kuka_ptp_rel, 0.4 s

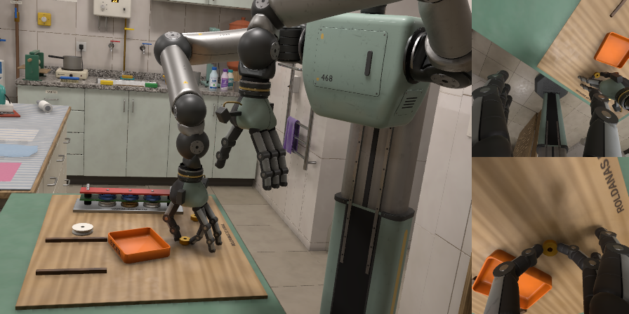R joints 83 31 -111 97 -67 -9 38, 493 -160 30, 0 -1 -100, -46 89 -1, 21, tips 0 -21 144, 23 78 145, 0 18 146, -23 77 145. L joints 118 15 -118 95 -68 25 -102, 541 64 263, 0 0 -100, 0 -100 0, 126, tips 0 76 145, 23 -74 147, 0 -74 147, -23 -74 147. Torso joints 870. Base. Camera 1247 709 527, -70 -67 -24, -71 70 9

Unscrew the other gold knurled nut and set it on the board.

R: GRIP(21.3)
R: SET_thumb({thumb_x 0.0, thumb_y -7.0, thumb_z 1.6})
R: SET_middle({middle_x 0.0, middle_y 10.4, middle_z 2.9})
